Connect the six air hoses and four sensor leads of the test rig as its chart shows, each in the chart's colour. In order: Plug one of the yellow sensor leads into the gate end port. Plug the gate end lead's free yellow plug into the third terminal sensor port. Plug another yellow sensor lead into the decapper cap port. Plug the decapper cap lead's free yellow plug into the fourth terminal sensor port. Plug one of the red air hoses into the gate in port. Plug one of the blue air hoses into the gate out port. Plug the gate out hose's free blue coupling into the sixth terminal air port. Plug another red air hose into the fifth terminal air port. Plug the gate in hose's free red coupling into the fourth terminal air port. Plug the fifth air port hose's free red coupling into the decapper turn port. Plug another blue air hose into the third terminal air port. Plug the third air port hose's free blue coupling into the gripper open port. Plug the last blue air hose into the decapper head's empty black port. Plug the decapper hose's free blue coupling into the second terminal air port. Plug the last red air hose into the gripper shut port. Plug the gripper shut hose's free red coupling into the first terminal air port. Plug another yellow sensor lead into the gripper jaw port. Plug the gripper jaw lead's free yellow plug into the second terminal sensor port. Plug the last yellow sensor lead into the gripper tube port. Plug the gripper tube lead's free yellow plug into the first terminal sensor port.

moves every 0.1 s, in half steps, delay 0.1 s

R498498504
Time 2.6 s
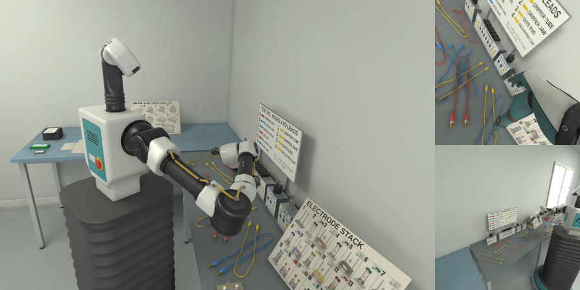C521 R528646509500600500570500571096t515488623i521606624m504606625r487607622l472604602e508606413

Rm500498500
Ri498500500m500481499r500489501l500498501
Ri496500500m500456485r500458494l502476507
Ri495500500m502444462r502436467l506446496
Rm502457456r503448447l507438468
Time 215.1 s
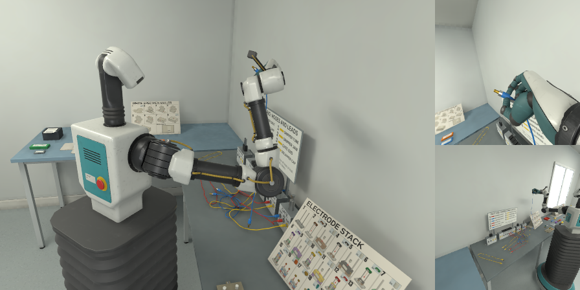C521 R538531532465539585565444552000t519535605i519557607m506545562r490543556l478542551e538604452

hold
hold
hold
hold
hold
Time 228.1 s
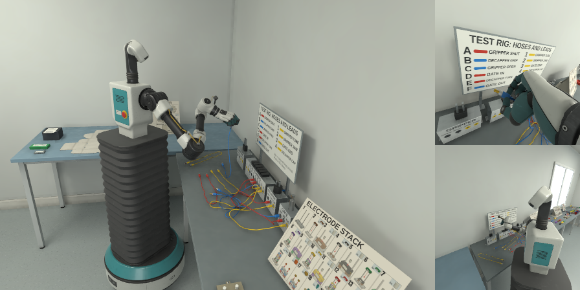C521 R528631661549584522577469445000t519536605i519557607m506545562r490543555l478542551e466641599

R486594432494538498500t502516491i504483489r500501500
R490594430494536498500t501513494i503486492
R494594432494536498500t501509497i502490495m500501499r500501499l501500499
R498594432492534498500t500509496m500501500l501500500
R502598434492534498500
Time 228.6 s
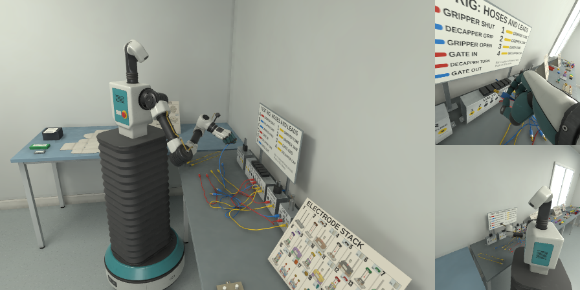C521 R526657641554584500555464425001t519535606i519557608m506546562r490544555l478542550e452648593

R506598436492532498500r500499500
R512600440494532500500
R520598441494532500500
R530598449496530500500
R536594457498528502500t501512494i502487493m500499500
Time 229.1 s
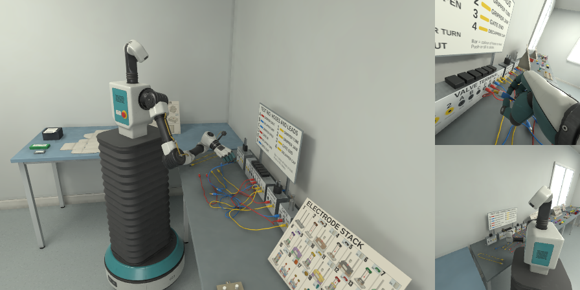C521 R530679627553583483536460415001t519535606i519557608m506546562r490543555l478542551e445652595

R545582468500524504500t502514492i503485491
R549566478502520504500t502517491i503483489
R546550488504514502500t503519489i502482487
R538534497506508502500t503521487i504480485
R528520501504504500500t503522486
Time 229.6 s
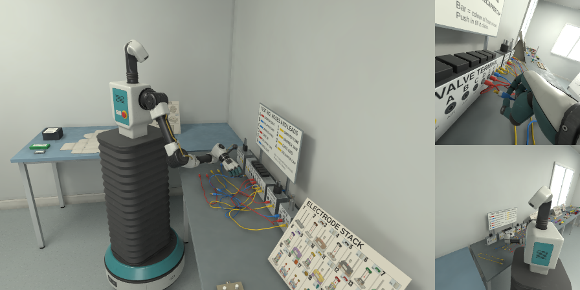C521 R541695621548585477523463410000t519535606i519557607m506545562r490543555l478542551e449656605

R518510501502504500500t502519488i504482487
R508504502t501515492i503485491m500501499r500501499
Rt501510495i502489494l500500499
Rt501509496i502490494
hold
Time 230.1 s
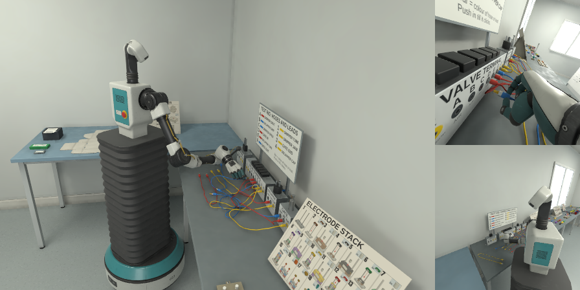C521 R544697621547585477522464409002t519535606i519557608m506546561r490544555l478542550e451656608

Rt501510495m500499501r500500501l500500501
hold
hold
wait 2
R500496502
R502496502
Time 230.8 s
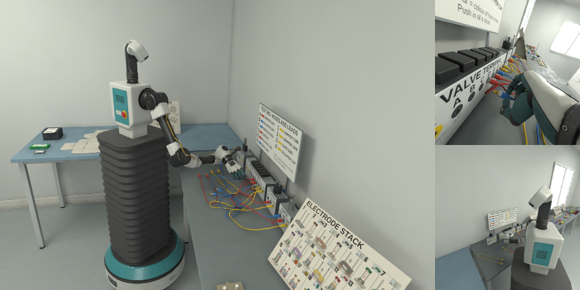C521 R544697621547585477522464409001t519535606i520557608m506545562r490544556l478542551e451656608

hold
R500498500
hold
hold
R498498508502508496500
R501498516504514494500
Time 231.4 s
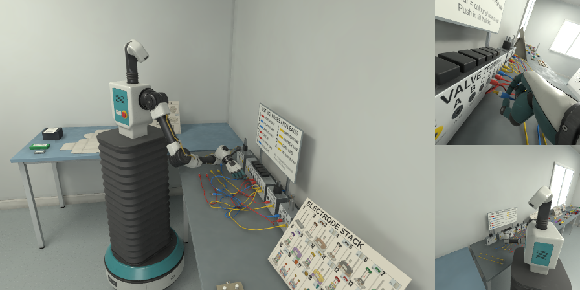C521 R544697621547585477522464409001t519535606i520557608m506545562r490544556l478542551e451656609

R509498518504514494500
R518496511
R526496507
R528496507
R522496505
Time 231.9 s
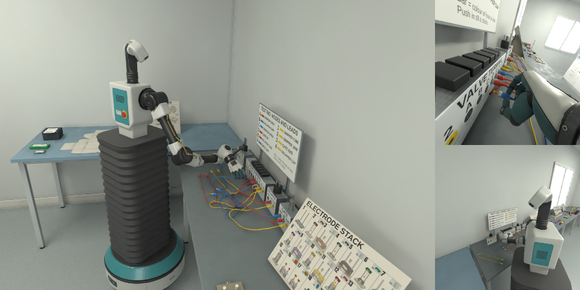C521 R548697624548584475514465407001t519535606i520557608m506545562r490544556l478542551e455657616

R514496505
R508496504
R510492504
R510492504500504498500
R514490505500508496500
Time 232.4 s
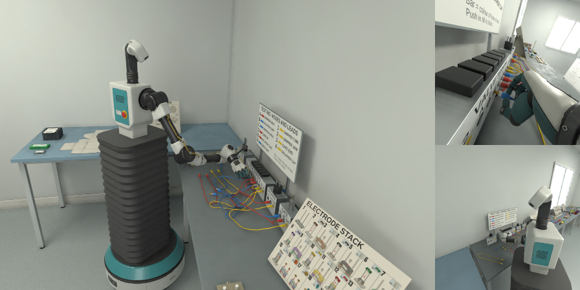C521 R551697624548584475514465407001t519535606i520557608m506545562r490544556l478542551e457656619

R516492509500510496500t503513494i502488493
R520494511500510496500t504515492i502486491
R520496509502510496500t504517491i503485490
R522494509502510494500t505519489i504483488
R522494509t504521487i504481487
